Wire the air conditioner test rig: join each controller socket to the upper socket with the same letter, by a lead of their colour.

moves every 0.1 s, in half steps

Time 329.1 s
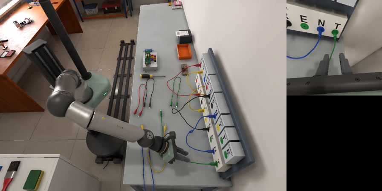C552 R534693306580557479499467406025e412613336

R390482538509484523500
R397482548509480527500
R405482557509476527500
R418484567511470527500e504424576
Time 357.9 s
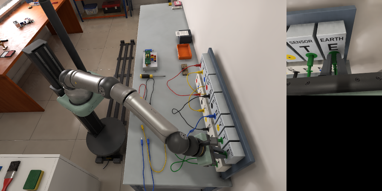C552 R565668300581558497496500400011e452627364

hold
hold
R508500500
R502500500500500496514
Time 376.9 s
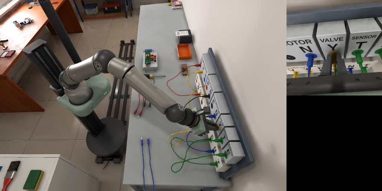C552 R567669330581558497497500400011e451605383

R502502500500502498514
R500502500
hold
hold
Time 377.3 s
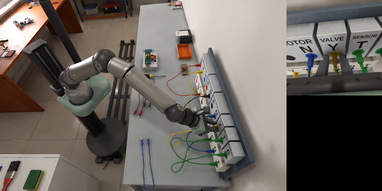C552 R567669330581558497496500400025e451604383

hold
hold
R490492499
R478482501
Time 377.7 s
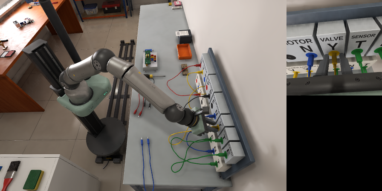C552 R566668330582558496496500400025e450603383

R462472502
R448468505500500500511
R427478512
R409490523500502504500
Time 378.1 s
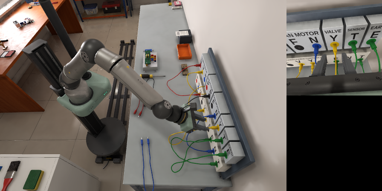C552 R552663332582558496495500400036e441592385

R402502537501508512500
R401510548503514518500
R406518561503518520500
R410520567503520522500
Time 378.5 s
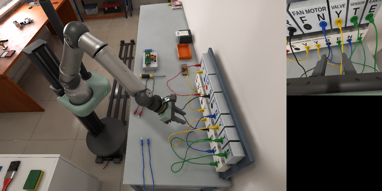C552 R531665343573568488484500401036e428578394

R416522573503520522500
R421526578505520520500
R425528580505522516500
R427530582503522514500
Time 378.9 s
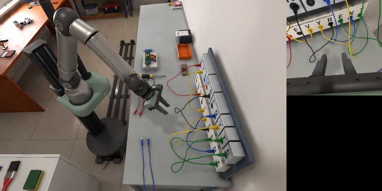C552 R513670360561577480469500405036e418570408

R431532582503522510500
R437532583504522506500
R443530579502520504500
R448530575500518502500
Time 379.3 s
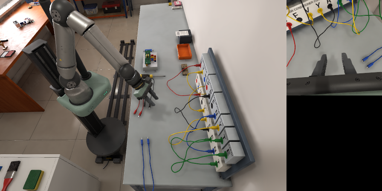C552 R500677378554580473455500411036e411567422

R450534575498520498500
R447538579496522494500
R447540585492522492500e484514579
R449544583491522489500e489520584
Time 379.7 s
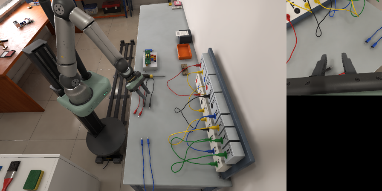C552 R489684393553576463442500418036e406568438

R451548581489520487500e497528586
R452550577487520485500e502540598
R454556576485522485500e503558616
R456562570485522485500e503578626
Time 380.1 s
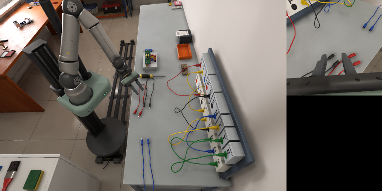C552 R477696412553564445428500430036e406577460

R461562554487516487500
R472554536490510491500
R485538521494506496500
R493516510
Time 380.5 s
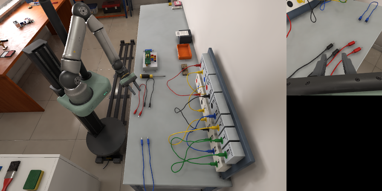C552 R472706419553557437424500436036e406592478

hold
hold
hold
R507504488500516500493
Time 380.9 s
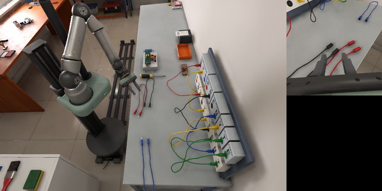C552 R472706419552557436423500437036e406592478

R513508477500534500500
R520512473502544500500
R518514471502548500500
R518520471500550500500
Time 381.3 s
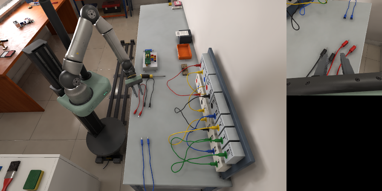C552 R476709413528557423406500466029e419594474

R518526471500548502500
R522540469500536502500
R526552469500524500500
R521550481
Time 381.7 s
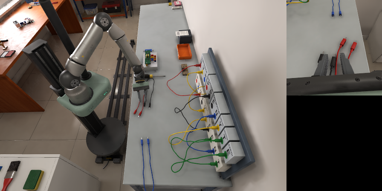C552 R481719406507557418400499491029e435604469

R511540491
R502526496502500498500
R502514500502500500471
R500504500500500500500
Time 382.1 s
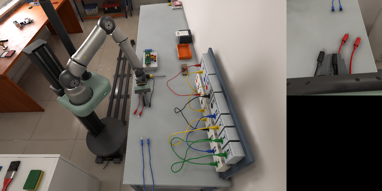C552 R482724406507558419400500491011e439609469

hold
R500500500
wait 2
R504476498
R510448497500498502500
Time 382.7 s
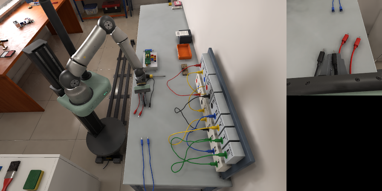C552 R482722406508557418400500491010e438608469

R523430489500484508500e471446478
R539426484497468514500
R549434483495458518500
R555446481493454520500
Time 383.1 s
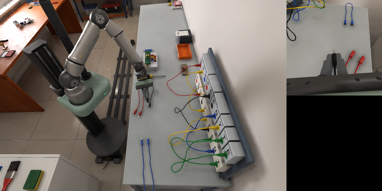C552 R489706403519557420405490470010e432596463

R561458481491452520500
R563464482489452519500
R565470480487452517500
R567476482487452515500
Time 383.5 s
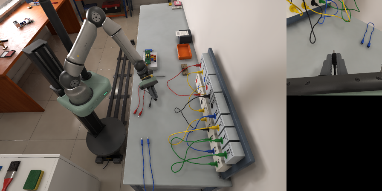C552 R503698399539555426424473440010e431592459

R571480482485452515500
R575484482483452513500
R577488484483452511500
R579494484481454511500
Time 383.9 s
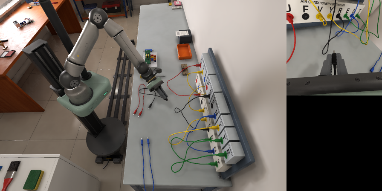C552 R520695395558552437453458422010e434594459

R583498487481454509500
R589502489482454507500
R595508489482454503500
R599516492482458501500
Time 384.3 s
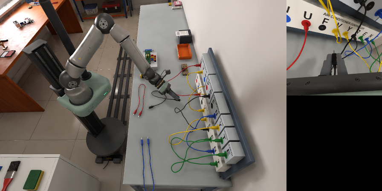C552 R539695392574548452484444419010e444597447

R607526494488470501500e559550453
R606534498494482500500e557566475
R584532501
R554524503
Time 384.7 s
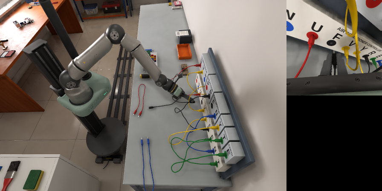C552 R560701391580546461497438422010e456609441

R526514503
hold
hold
hold
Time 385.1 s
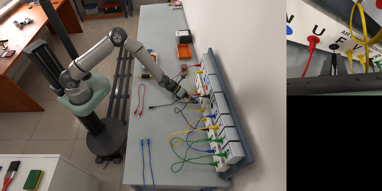C552 R563703391580545461497439421010e458612441

hold
R504498500
R510498501
R512500499
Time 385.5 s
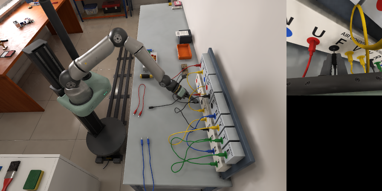C552 R565703392580545461496439421010e458613441

R512500499
R510500499
R512500501
R512500501
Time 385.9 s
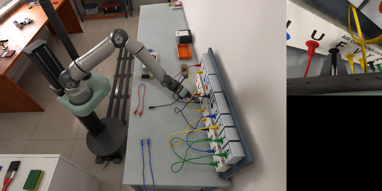C552 R567703391580545461496439421010e459615441

R512500501
R514500501500498500500
R514500499
R516500499
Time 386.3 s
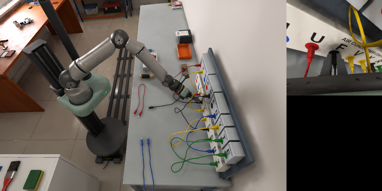C552 R568703391580546461497439421010e459616440

R520500499
R518500501
hold
hold
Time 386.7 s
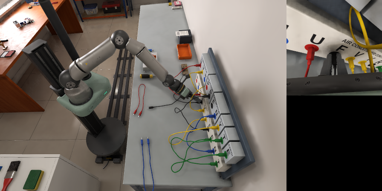C552 R569703391580546461497439421010e460617441

R508500500
R502500500500498498514
hold
R500502500
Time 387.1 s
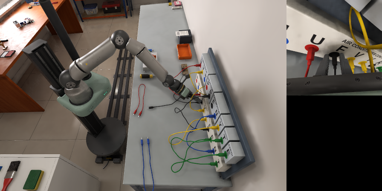C552 R569703391580545462497439421024e460616440

hold
hold
hold
R490494505
R477488511
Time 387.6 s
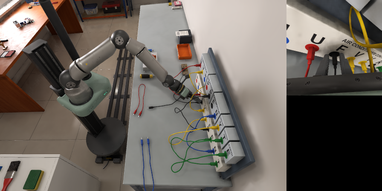C552 R569703392581545462497439421024e459615440

R463478518
R451474521500502500511
R431470518502504498500e458450528
R415472513504510496500e452448527
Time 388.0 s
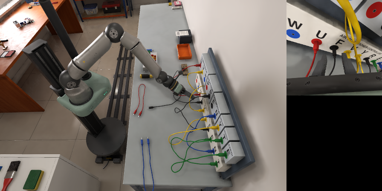C552 R560698395580545461496439421035e452606444

R413476511509518490500e454458535
R417480509511528485500e457472546
R421482512511534483500e459484554
R425486512511536481500e461494558
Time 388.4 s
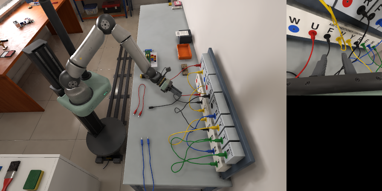C552 R539692398576541450475447419035e442598453

R429490512511538481500e463502556
R431492512509540480500
R433496514509542482500
R435498514509544482500
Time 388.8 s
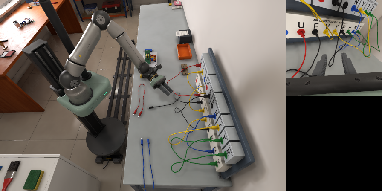C552 R523690401565535432445459427035e435598463

R437502512511546485500
R439506513511548485500
R441510515513550487500
R443514517515552487500
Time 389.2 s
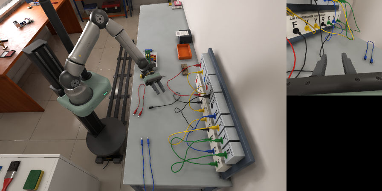C552 R510691404542535416419472448035e432598465

R445516515517552487500
R449522515519550487500
R455526513519550487500
R461530514519548487500
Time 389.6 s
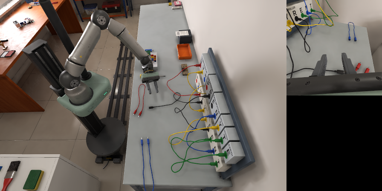C552 R498695407512544411403487480035e435598463

R467536512521548485500
R475542509519544483500
R488544503515534487500
R496538500510522493500
